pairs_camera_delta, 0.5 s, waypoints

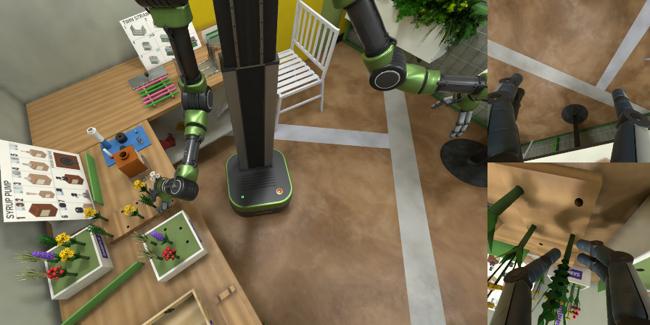R -360 169 928, -48 57 66, 66 73 -15, 23, tips 0 -20 146, 12 20 147, -12 19 147. L 810 -173 897, 8 50 86, -13 -85 50, 126, tips 0 75 145, 12 -74 147, -12 -74 147. Base. Camera 942, -8 -50 -86

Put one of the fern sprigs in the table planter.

R: position x=-12 y=+5 z=+3 rotation rx=+0.0 ry=+0.2 rz=+0.3 grip=+1 thumb thumb_x=+0 thumb_y=+0 thumb_z=+0 index index_x=+0 index_y=+0 index_z=+0 middle middle_x=+0 middle_y=+0 middle_z=+0 | L: position x=+0 y=+0 z=+0 rotation rx=-0.1 ry=+0.1 rz=+0.0 | base forward=+0 left=+0 turn_left=+0.0
